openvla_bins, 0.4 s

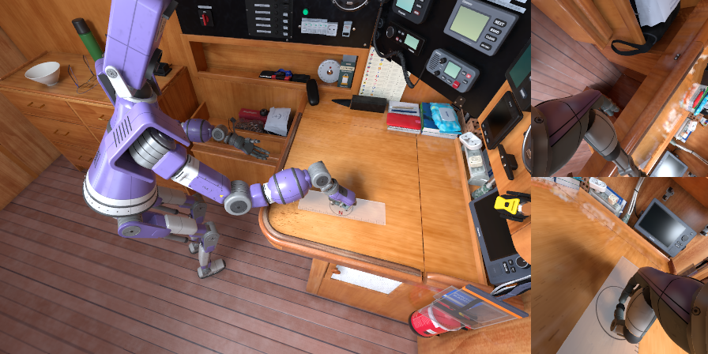R 301 117 1012, 6 62 78, 97 14 -19, 4, tips 18 33 106, 18 60 107, 7 45 63, -10 43 56. L -13 -141 1235, 84 23 -49, -37 -41 -83, 96, tips 15 12 123, 21 -106 124, 4 -106 125, -13 -107 121. Camera 958, -6 -62 -78

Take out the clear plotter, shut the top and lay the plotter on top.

128 128 128 128 128 128 17 128 121 131 127 135 131 128 128 128 128 128 128 128 128 128 128 128 128 254 128 128 128 128 128 128 128 128 128 128 128 128
